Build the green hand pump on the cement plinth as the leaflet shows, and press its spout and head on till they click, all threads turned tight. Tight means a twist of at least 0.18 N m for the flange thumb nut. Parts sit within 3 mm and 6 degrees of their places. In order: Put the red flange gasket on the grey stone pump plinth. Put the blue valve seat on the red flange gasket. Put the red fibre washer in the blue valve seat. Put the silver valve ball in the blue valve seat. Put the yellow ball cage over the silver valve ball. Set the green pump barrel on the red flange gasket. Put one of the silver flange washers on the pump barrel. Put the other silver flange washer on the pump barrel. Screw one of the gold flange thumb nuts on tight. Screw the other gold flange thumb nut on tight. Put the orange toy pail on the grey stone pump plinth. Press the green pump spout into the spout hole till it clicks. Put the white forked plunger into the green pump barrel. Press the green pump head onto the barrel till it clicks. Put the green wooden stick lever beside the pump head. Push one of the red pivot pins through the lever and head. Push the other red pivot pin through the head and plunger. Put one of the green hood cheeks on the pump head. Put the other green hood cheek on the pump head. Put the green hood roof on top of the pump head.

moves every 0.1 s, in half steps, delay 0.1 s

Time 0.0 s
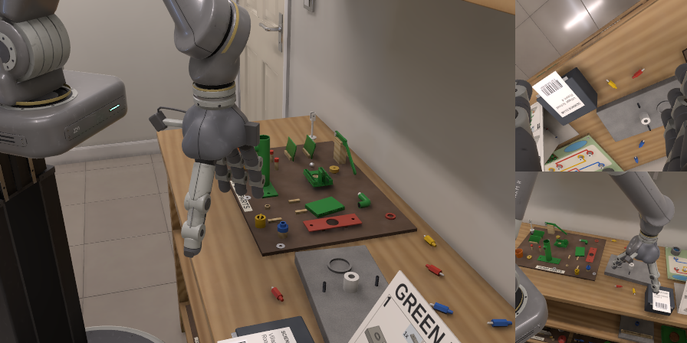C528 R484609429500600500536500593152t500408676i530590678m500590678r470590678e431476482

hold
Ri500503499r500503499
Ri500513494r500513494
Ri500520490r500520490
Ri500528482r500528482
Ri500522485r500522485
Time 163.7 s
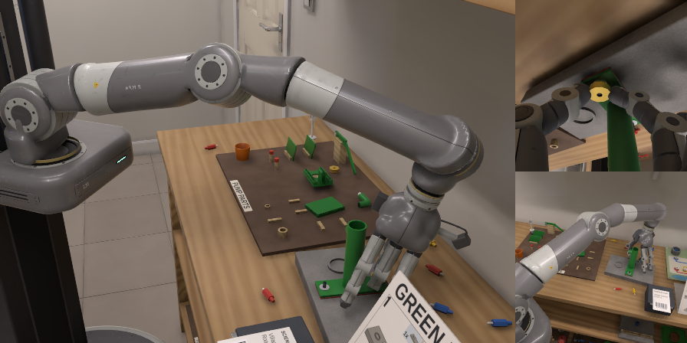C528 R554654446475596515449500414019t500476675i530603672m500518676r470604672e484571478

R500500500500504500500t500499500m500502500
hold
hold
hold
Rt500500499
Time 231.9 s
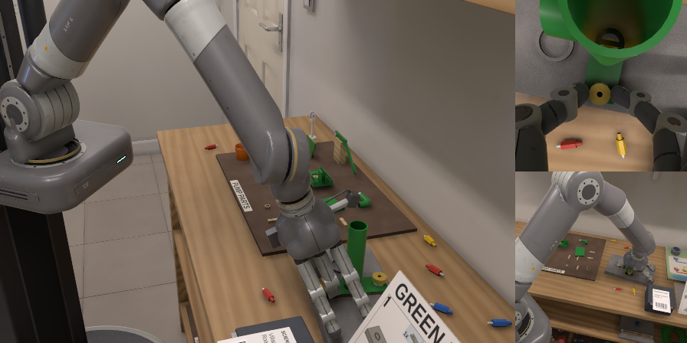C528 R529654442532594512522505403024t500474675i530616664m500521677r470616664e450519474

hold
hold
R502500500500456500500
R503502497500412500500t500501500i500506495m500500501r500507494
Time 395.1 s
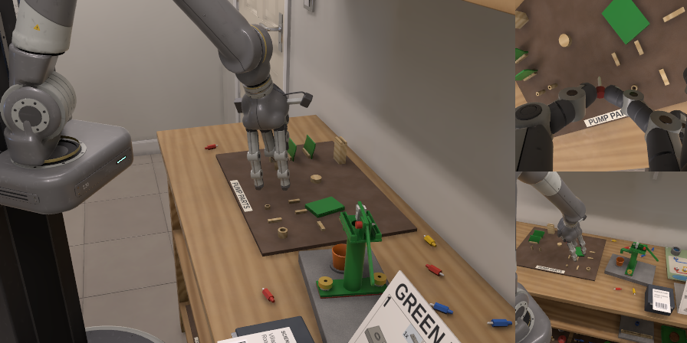C528 R514628521533589531478539410007t500483676i530598676m500513678r470598675e418499501

R511486401494496471500
R512486405492496471500
R509486410490498472500
R509486412488500472500
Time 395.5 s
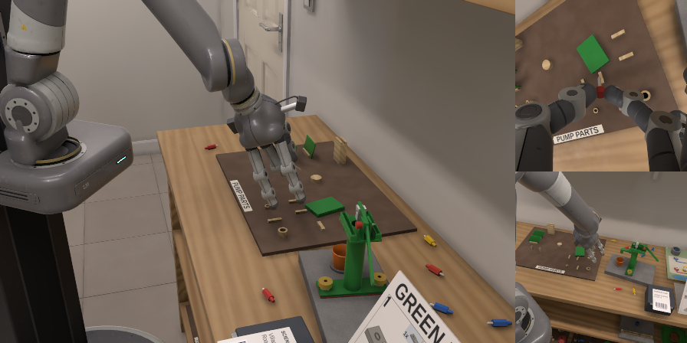C528 R517625500551581528489538408007t500483676i530598676m500513678r470598675e414498497

R509488412486500472500
R509488412483500471500
R509488410483500471500
R511486410481502471500
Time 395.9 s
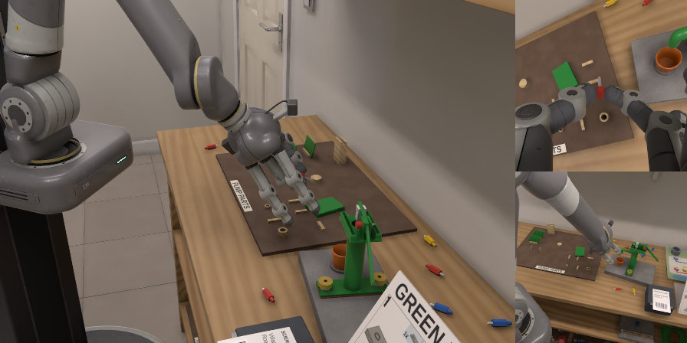C528 R520622480568571520497530405007t500483676i530598676m500513678r470598675e415499493

R513486409481502469500
R513488409480502465500
R514490405478504464500
R518496412478504464500
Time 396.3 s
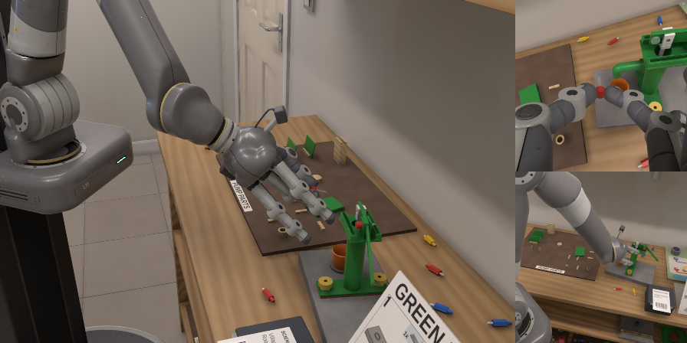C528 R523619460583555510501517401007t500483676i530598676m500513678r470598675e421501486

R521502426478502464500
R523508446481502469500
R525512466487502478500
R517508486
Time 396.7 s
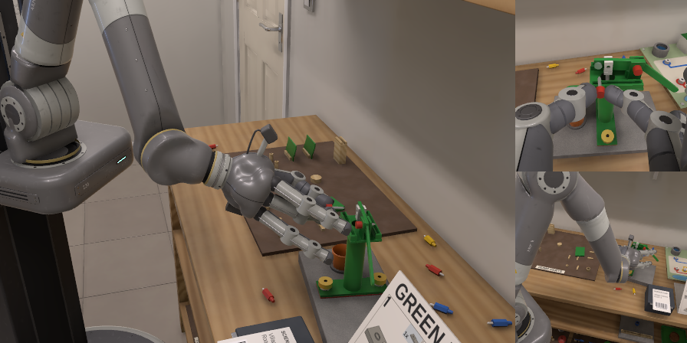C528 R528619444594535502502502400007t500483676i530598676m500513678r470598675e433509476

R508504498499502496500
hold
hold
hold
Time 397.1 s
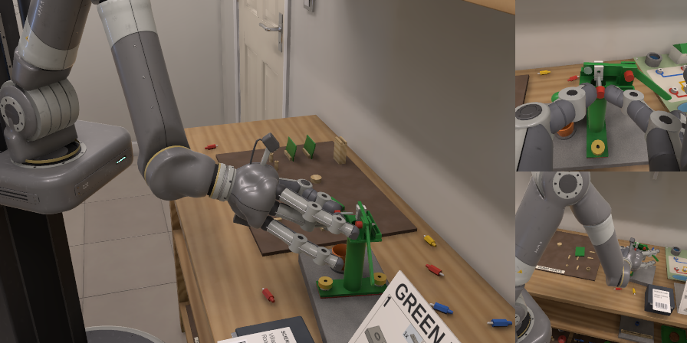C528 R530620443595532501501500400007t500483676i530598676m500513678r470598675e434510475

hold
R504498501497498495500
R509498502496500491500
R513500501496500493500
